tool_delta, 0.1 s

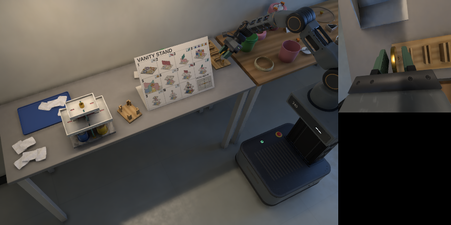R 342 1118 1243, -60 75 -29, -44 0 90, 34. Base. Camera 1219, 1 81 59, 100 -1 0

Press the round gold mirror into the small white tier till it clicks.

R493500509500500500500 B500500500
